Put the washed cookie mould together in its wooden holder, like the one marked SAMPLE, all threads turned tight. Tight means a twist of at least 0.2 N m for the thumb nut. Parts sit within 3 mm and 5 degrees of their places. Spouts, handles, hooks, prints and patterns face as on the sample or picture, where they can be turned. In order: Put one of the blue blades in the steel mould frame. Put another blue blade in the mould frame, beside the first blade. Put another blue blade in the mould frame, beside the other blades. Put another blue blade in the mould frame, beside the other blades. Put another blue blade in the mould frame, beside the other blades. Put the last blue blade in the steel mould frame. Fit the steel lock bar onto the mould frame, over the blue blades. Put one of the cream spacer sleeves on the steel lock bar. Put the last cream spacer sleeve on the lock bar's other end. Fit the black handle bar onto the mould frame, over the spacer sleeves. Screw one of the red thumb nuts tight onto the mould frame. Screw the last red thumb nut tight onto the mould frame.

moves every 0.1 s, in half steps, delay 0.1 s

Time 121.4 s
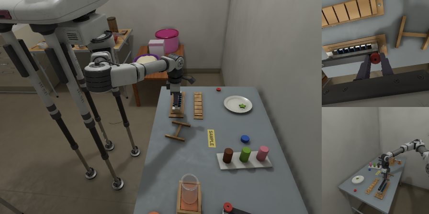C541 R507664448500600500470500405025e439585392

R500500500498618501500
R500500500498618501500
R500500500498618501500
R500500500498618501500
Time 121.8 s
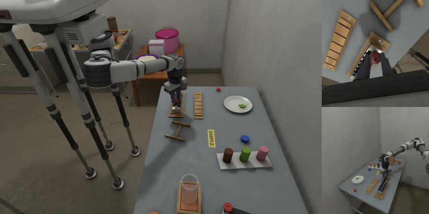C541 R507664448500600500410500457025e439581393

R500500500498618501500
R500500500498614501500e502486504
R500500500500600500500
R500500500500580500500
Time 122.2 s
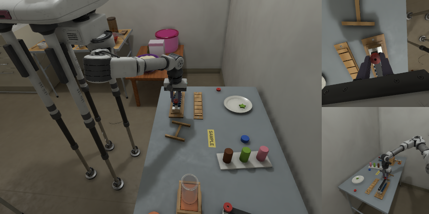C541 R507664448500600500408500538025e440578394

R500500500500546500500
R500500500500518500500
hold
hold
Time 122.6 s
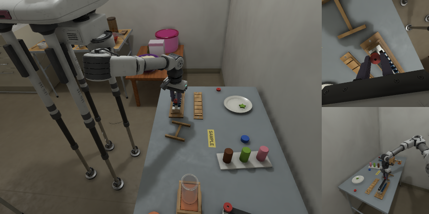C541 R507664448500600500414500551025e440577394

R500500500500500500511
R500500500500498500500
hold
R500500500500492500500
R500500500500474500500
R500500500500452500500
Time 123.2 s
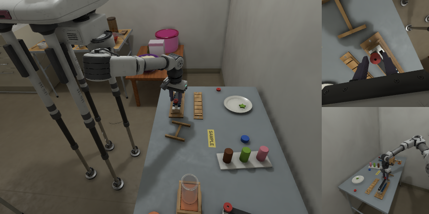C541 R507664448500600500410500544036e440577394

R500500500501422502500
R500500500501398502500
R500500500500386500500
R500500500502382499500
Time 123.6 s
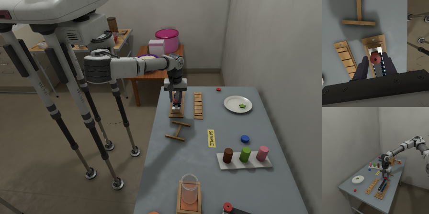C541 R507664448500600500402500482036e440580393

R500500500502382499500
R499500498500382500500
R500500500500382500500e499522494
R500500500500382500500
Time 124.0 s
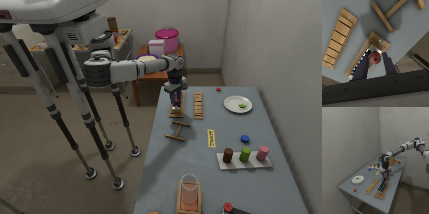C541 R506664448500600500438500422036e439584392

R500500500501384502500
R500500500500384500500
R500500500502382499500
R500500500502382499500
